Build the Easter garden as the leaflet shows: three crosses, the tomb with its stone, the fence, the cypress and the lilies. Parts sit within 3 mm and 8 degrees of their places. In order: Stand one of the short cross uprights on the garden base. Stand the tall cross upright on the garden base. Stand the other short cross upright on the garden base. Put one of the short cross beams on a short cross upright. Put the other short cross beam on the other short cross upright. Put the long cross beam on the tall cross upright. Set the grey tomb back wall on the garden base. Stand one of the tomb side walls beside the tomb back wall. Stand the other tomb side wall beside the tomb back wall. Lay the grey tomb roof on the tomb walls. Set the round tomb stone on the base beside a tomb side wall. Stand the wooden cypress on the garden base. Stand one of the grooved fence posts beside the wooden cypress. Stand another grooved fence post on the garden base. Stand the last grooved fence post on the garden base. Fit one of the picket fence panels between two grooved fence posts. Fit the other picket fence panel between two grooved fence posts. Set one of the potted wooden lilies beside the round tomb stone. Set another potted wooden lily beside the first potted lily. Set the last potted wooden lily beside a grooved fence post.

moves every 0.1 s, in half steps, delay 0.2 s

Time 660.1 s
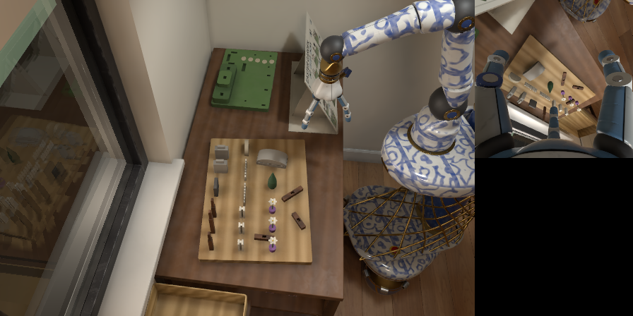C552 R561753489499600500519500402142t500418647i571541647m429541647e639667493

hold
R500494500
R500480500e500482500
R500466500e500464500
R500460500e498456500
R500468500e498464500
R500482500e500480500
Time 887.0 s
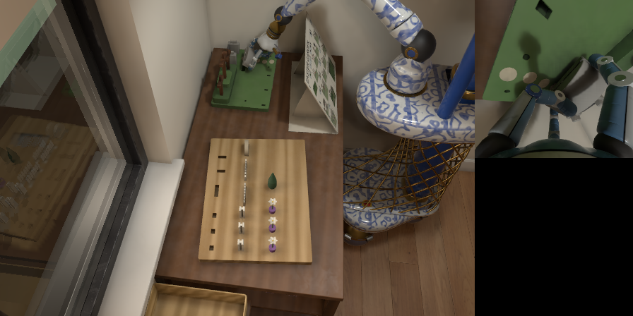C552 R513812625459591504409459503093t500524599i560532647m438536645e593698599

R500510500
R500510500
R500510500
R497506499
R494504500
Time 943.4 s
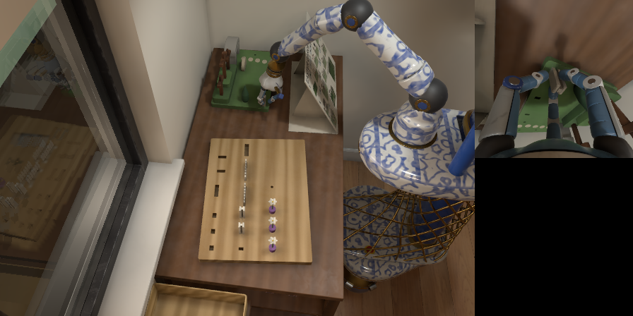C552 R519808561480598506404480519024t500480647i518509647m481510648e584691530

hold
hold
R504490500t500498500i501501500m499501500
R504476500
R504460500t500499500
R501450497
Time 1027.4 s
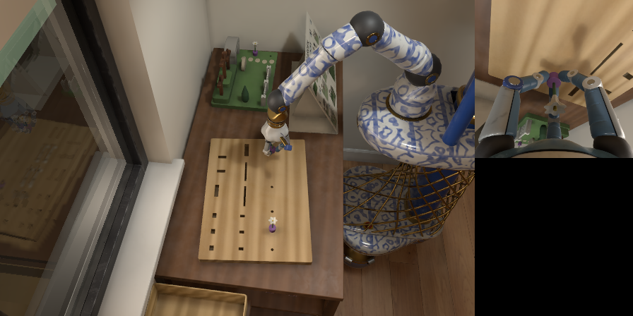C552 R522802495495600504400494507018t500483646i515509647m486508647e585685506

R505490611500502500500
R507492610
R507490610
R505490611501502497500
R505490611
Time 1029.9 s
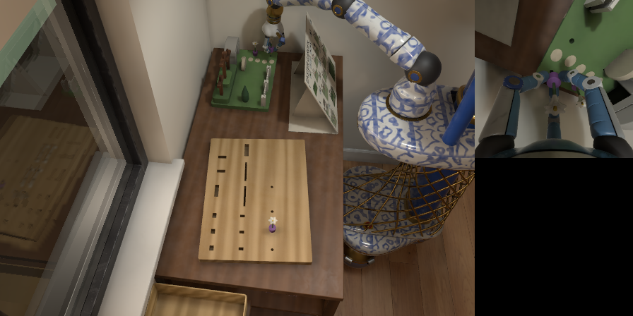C552 R528804637496600506401495516018t500483646i515509647m486508647e587716579

hold
hold
hold
hold
hold
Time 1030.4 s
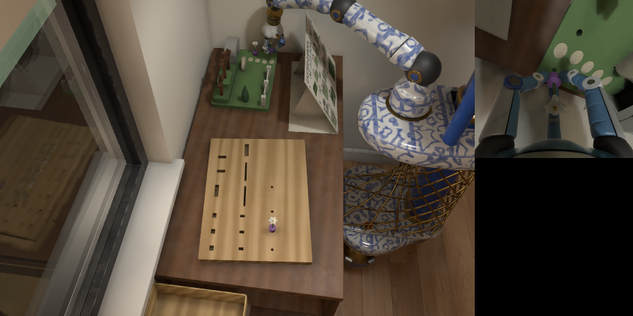C552 R528808639495600507401494516018t500483646i515509647m486508647e587720581

R500500500498500501500
R498502501
R497506499496500502500
R497508499
R500508500498500501500
R500508500
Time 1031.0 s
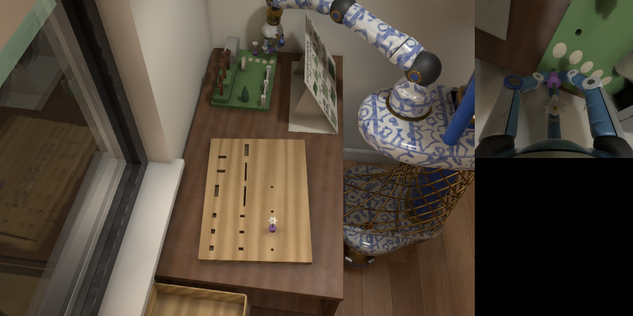C552 R528808639495600505401494516018t500483646i515509647m486508647e587722581

R499510498
R499510498
R500510500
R500508500
R500510500
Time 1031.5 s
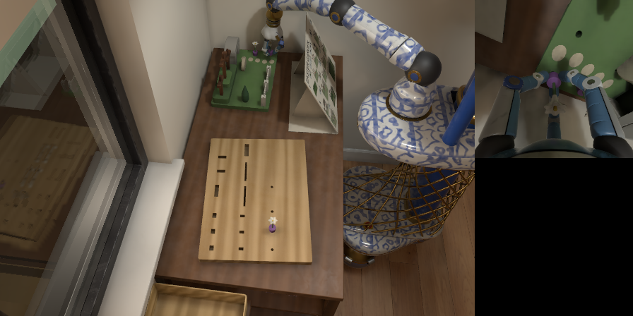C552 R528811639494600504401494516018t500483646i515509647m486508647e587724582

R500510500
R500510500
hold
hold
Rt500506498i491495496m509496496
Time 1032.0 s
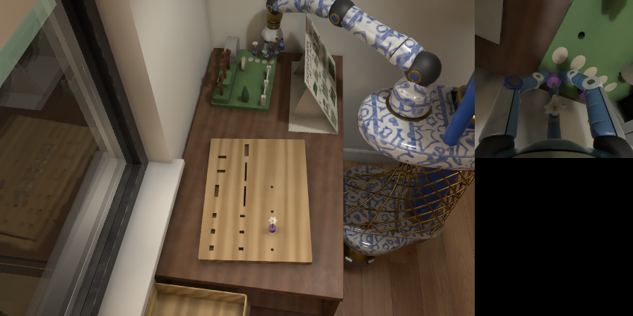C552 R528813639495600504401494516018t500483646i515509647m486508647e587725582

Rt500502500i497498499m503499499
Rt500499500i501500500m499500500
Ri501501500m499501500
Rt500498499i501501499m499501499
Rt500498500i502501500m498501500
Rt500494500i505503500m494503500
R500500500t500489500i508505500m492505500
Rt500489500m493504500
Rt500491500
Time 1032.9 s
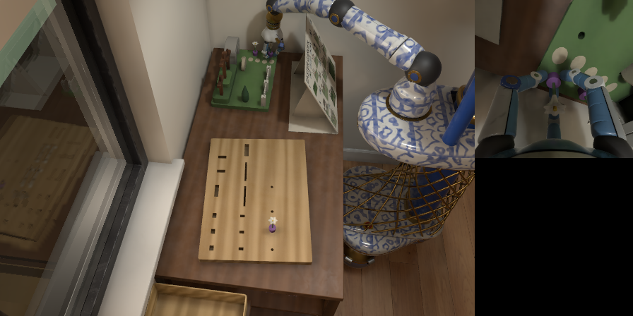C552 R528814639494600504401494516026t500479646i518510647m482510647e587725582

Rt500494500i502501500
Rt500500501
Rt500504500
hold
Rt500503500
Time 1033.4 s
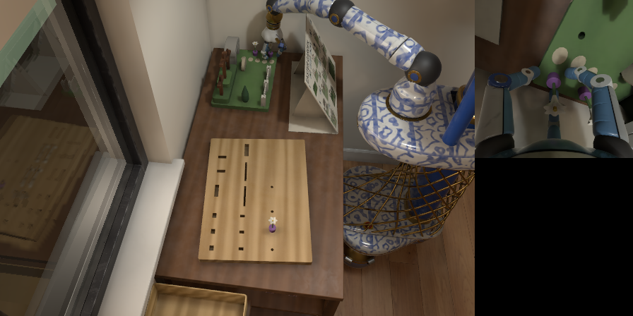C552 R528814639494600504401494516044t500467646i525514647m475514647e587725582

R500498500
R502488499
R502476499
R502454499
R500436500
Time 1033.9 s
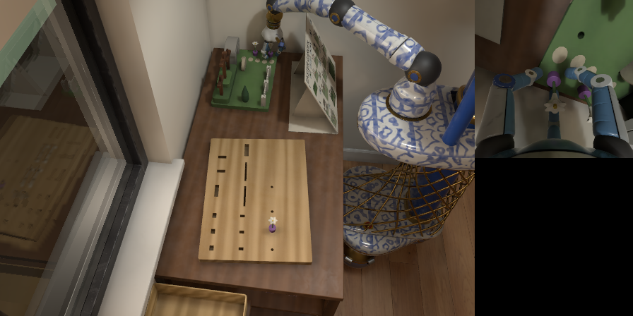C552 R528812639494600504401494516041t500471647i525514647m475514647e587725582

R501430497
R500434496
R500454480
R499476461498500501500
R496490434
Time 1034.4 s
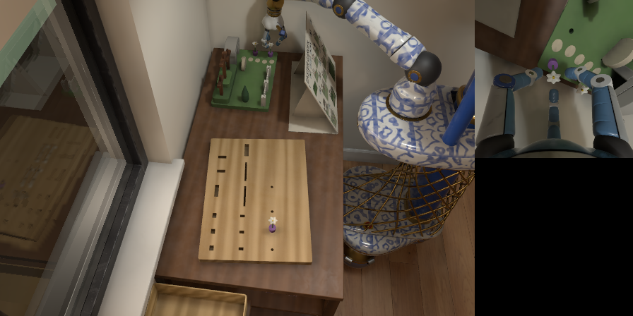C552 R528796638494600505402493516041t500471647i525514647m475514647e588715580

R495496411497498499500
R495498396
R495498391
R497498390497498499500
R497498390
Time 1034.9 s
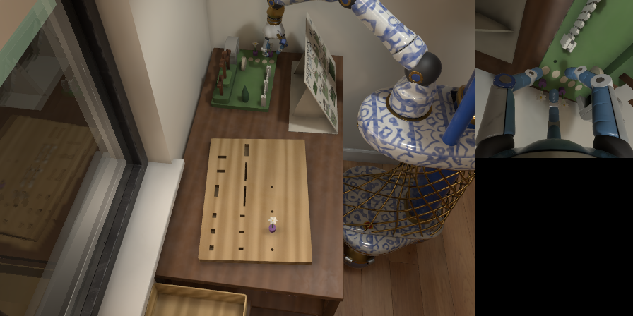C552 R527795617494600504401493515041t500471647i525514647m475514647e589699570

R495498391497498499500
R495498391
R495498391497498499500
R495500391
R493500392497498499500
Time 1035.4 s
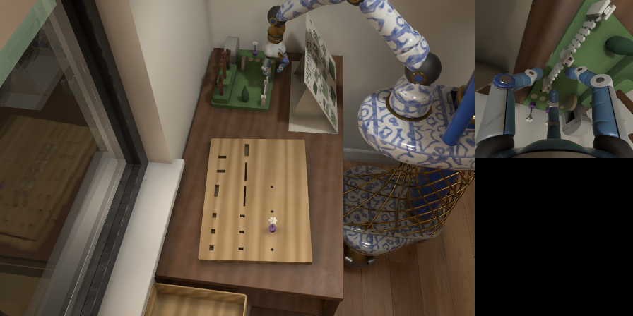C552 R526794588494600503401493514041t500471647i525514647m475514647e589687556

R493498392
R495498391497498499500
R495498391
R495498391498498501500
R493498392
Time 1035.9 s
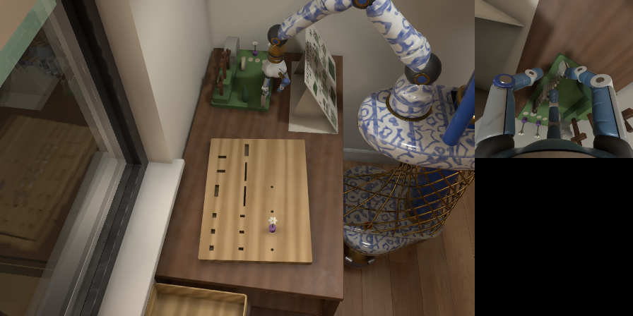C552 R525794559494600501401494512041t500471647i525514647m475514647e590680542

R495498391497498499500
R495498391497498499500
R495498391
R495498391498498501500
R493498392
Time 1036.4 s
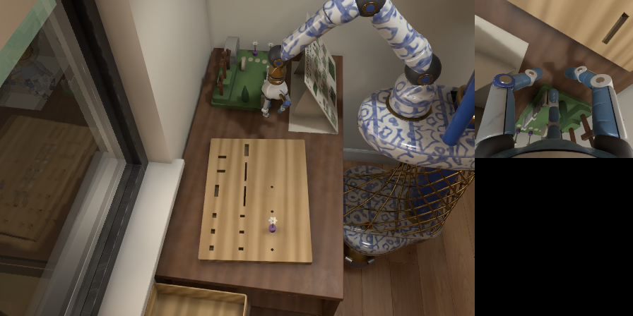C552 R524794530494600500401494511041t500471647i525514647m475514647e590678528

R493498392497498499500
R495498391
R495498391498498501500
R495498391498496501500
R493498392
